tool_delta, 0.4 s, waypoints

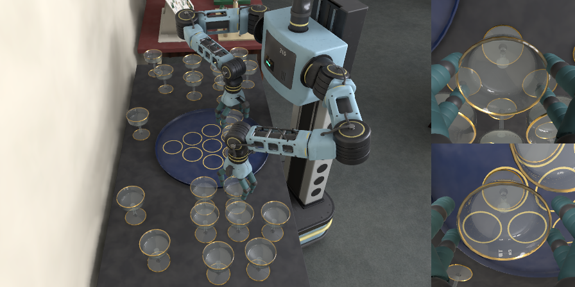R 54 975 1175, 0 100 0, -83 0 -55, 91, tips 19 -54 131, 19 54 132, -19 54 131, -19 -54 131. L 58 977 828, 0 100 0, 75 0 -67, 69, tips 19 42 131, 19 -43 131, -19 -44 131, -19 43 131. Base. Camera 1080, -1 69 73, 100 1 0

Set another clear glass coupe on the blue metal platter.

R484506455500500500501t500500500i500500500m500499500r500500500 L502496468501500500485t500491500i500515499m500514500r500485499 B500500500
